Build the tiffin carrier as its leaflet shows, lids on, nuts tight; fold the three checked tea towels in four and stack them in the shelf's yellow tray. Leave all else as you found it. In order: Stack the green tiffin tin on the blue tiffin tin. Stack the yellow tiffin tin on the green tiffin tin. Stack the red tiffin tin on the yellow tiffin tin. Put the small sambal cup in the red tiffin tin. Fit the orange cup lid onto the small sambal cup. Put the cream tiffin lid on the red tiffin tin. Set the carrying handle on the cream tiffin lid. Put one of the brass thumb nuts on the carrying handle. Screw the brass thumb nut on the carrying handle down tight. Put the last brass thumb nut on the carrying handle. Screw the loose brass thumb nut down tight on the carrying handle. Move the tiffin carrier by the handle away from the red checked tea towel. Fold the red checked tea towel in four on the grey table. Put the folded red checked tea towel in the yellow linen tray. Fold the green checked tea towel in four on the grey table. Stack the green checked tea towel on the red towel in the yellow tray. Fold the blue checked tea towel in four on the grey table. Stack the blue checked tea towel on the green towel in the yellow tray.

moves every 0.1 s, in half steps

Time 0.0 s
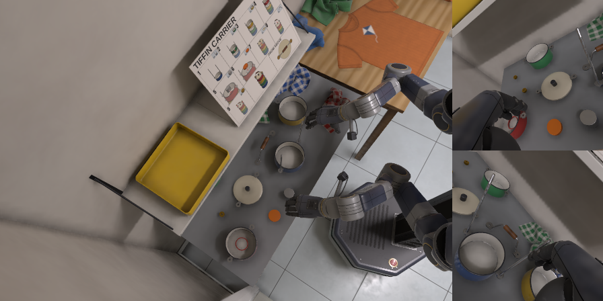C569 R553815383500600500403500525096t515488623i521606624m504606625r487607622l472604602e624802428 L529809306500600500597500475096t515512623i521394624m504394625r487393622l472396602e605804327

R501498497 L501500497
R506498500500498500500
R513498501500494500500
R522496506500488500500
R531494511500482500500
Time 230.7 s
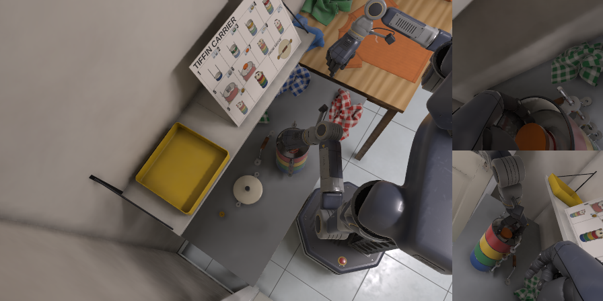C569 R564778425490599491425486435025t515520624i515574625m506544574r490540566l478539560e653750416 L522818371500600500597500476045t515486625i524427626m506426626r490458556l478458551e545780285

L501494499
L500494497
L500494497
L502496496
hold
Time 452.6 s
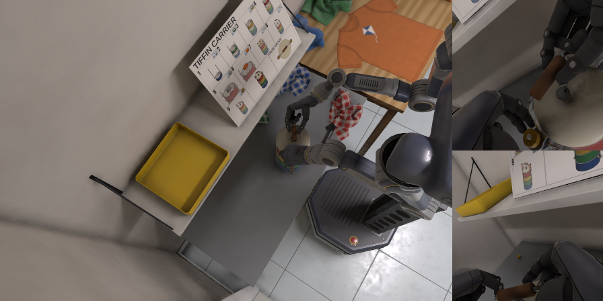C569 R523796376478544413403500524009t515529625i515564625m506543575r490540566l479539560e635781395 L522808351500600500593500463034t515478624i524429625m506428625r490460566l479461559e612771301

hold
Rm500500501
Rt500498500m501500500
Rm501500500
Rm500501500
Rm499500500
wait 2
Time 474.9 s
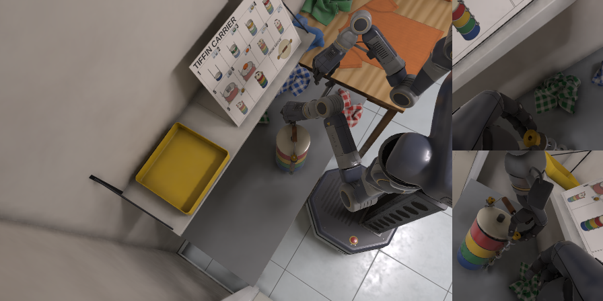C569 R552785421493600495417491444024t515520624i515574625m506544575r490540566l479539560e622780400 L524802391499600501590501456015t515467624i523436626m507438625r490457556l478459551e569780309

L503506500
L501506499
L500504497
L503504497
L503504497
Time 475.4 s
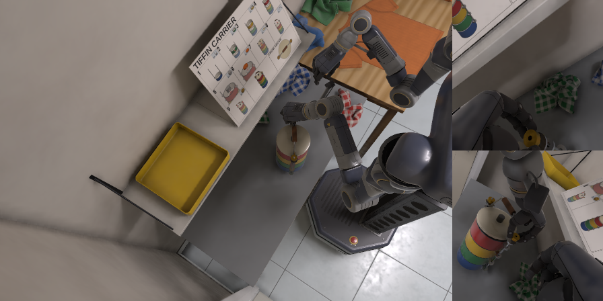C569 R552786421493600495417491444024t515520624i515574625m506544575r490540566l479539560e622780400 L524804391499600501590501456015t515467624i523436626m507438625r490457556l478459551e570780308

L501504499
L501502499t502482494i499511496
hold
hold
hold
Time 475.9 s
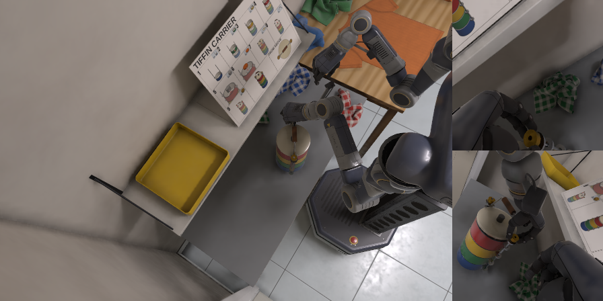C569 R552785421493600495417491444024t515520624i515574625m506544575r490540566l479539560e622780400 L524804391499600501590501456015t515467624i524437625m507438625r490457556l478459551e570780308

L501500499
L501502499
L503504497
L503504497
L501504499
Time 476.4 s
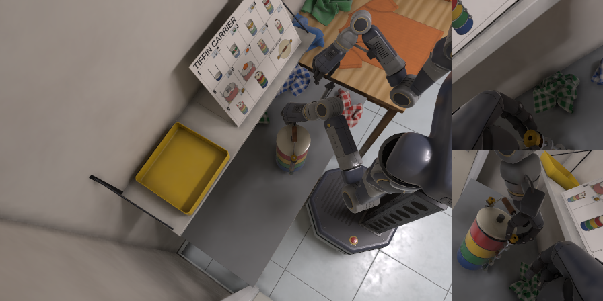C569 R552785421493600495417491444024t515520624i515574625m506544575r490540566l479539560e622780400 L524805391499600501590501456015t515467624i524437625m507438625r490457556l478459551e570781308

L501504499
L501504499
L501504499
hold
hold
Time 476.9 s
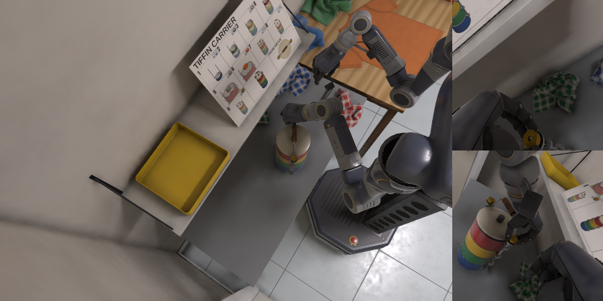C569 R553785421493600495417491444024t515520624i515574625m506544575r490540566l479539560e622780400 L524806392499600501590501456015t515467624i524437625m507438625r490457556l478459551e571781308

hold
L501502499499492499500
L501504499499486499500
L501506499499490499500
L501506499
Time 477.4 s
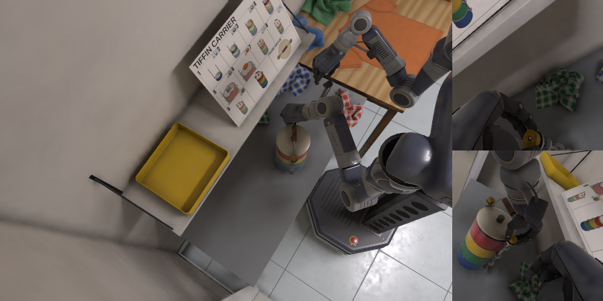C569 R553785421493600495417491444024t515520624i515574625m506544575r490540566l479539560e622780400 L524807392500600500593500462015t515467624i524437625m507439625r490457556l478459551e569780309

L503506497t503481493
L503504497500502500500
L503504497500512500500
L501504499500522500500
L501504499500526500500
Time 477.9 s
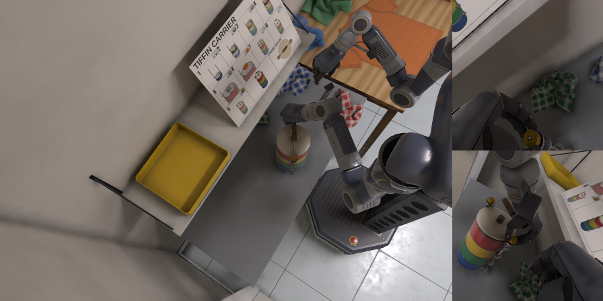C569 R553785421493600495417491444024t515520624i515574625m506544575r490540566l479539560e622780400 L524807392499600500588501453015t516467624i524437625m507439624r490457556l478459551e571781308

L503504497500526500500
L503504497499526499500
L501504499499528499500
L501504499500528500500
L503504497500528500500
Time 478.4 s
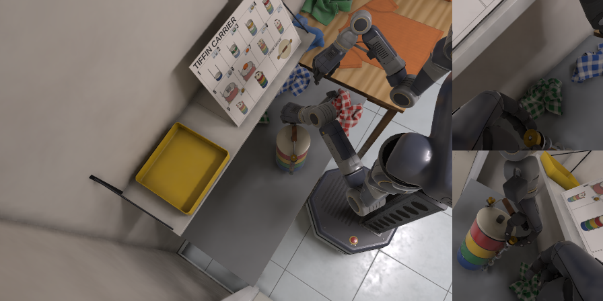C569 R553785421493600495417491444024t515520624i515574625m506544575r490540566l479539560e622780400 L524807391500600500574500433015t517467624i524436625m507439624r490457556l478459551e574781306

L503504497500528500500
L503504497500526500500
L503504497500516500500t499482494
hold
hold
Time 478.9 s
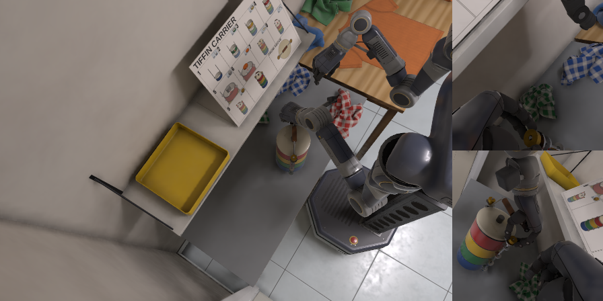C569 R552785421493600495417491444024t515520624i515574625m506544575r490540566l479539560e622780400 L523807391500600500563501423015t517467624i524436625m507439624r490457556l478459551e575781306

L503502497
L503500497
L503498497
L503496497
hold
Lt498484495i499509497m499506498
Lt498486496i499508498m499505499
